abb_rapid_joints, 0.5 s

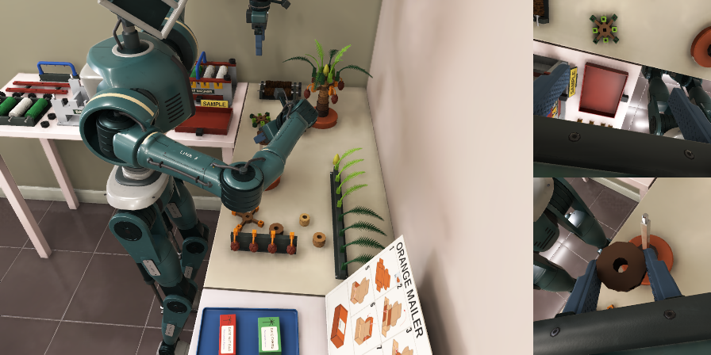R joints 82 25 -85 95 -56 74 -70, 358 34 1092, -50 50 -71, 72 70 -1, 46. L joints 15 115 -1 118 118 -92 25, 315 400 1211, 0 0 -100, 0 -100 0, 110. Torso joints 496. Base. Camera 429 -978 1823, -5 75 -66, 100 7 0
T_ROB_R: MoveAbsJ [81.9,25.4,-85.4,95.1,-55.5,74.3,-70.0], vmax, fine, tool0;
T_ROB_R: g_MoveTo 46.5;
T_ROB_L: MoveAbsJ [15.0,114.6,-0.6,118.2,118.1,-91.7,25.3], vmax, fine, tool0;
T_ROB_L: g_MoveTo 110.0;
Set_torso [496.4];
Set_base [0.0,0.0,0.0];

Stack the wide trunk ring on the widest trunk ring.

T_ROB_R: MoveAbsJ [83.5,10.3,-85.5,84.6,-54.1,78.2,-73.7], vmax, fine, tool0;
T_ROB_R: g_MoveTo 41.7;
Set_base [0.0,-0.2,0.0];
